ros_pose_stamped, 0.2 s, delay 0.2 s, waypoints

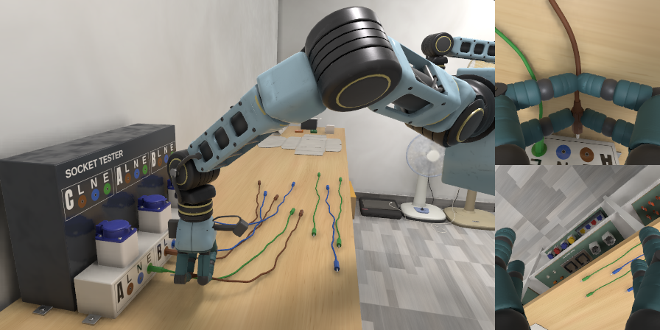R 345 -249 269, 0 0 -100, 0 100 0, 112, tips 19 -66 131, 19 66 131, -19 66 131, -19 -66 131. L 298 585 37, 0 -1 -100, -77 64 -1, 0, tips 19 6 109, 19 -6 108, -19 -10 108, -19 11 107. Base. Camera -222 856 416, 78 -57 -26, -59 -81 0
right_pose: {position: {x: 0.3449, y: -0.2491, z: 0.2687}, orientation: {x: 0.000, y: -1.000, z: 0.000, w: 0.001}}
right_gripper: {position: 0.1117}
right_thumb: {thumb_x: 0.0186, thumb_y: -0.0659, thumb_z: 0.1311}
right_index: {index_x: 0.0186, index_y: 0.0657, index_z: 0.1312}
right_middle: {middle_x: -0.0186, middle_y: 0.0657, middle_z: 0.1312}
right_ring: {ring_x: -0.0186, ring_y: -0.0657, ring_z: 0.1312}
left_pose: {position: {x: 0.2985, y: 0.5854, z: 0.0365}, orientation: {x: 0.422, y: -0.906, z: 0.005, w: 0.001}}
left_gripper: {position: 0.0000}
left_thumb: {thumb_x: 0.0186, thumb_y: 0.0058, thumb_z: 0.1088}
left_index: {index_x: 0.0186, index_y: -0.0065, index_z: 0.1084}
left_middle: {middle_x: -0.0186, middle_y: -0.0103, middle_z: 0.1076}
left_ring: {ring_x: -0.0186, ring_y: 0.0106, ring_z: 0.1074}
base: {forward: 0.0000, left: 0.0000, turn_left: 0.000}

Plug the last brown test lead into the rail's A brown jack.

right_pose: {position: {x: 0.3456, y: -0.2489, z: 0.2684}, orientation: {x: 0.000, y: -1.000, z: 0.001, w: 0.001}}
left_pose: {position: {x: 0.3067, y: 0.6428, z: 0.0112}, orientation: {x: 0.334, y: -0.943, z: 0.003, w: -0.002}}
left_thumb: {thumb_x: 0.0186, thumb_y: -0.0028, thumb_z: 0.1011}
left_index: {index_x: 0.0186, index_y: 0.0065, index_z: 0.0981}
left_middle: {middle_x: -0.0186, middle_y: 0.0015, middle_z: 0.0992}
left_ring: {ring_x: -0.0186, ring_y: -0.0012, ring_z: 0.0981}
base: {forward: 0.0001, left: -0.0001, turn_left: 0.000}
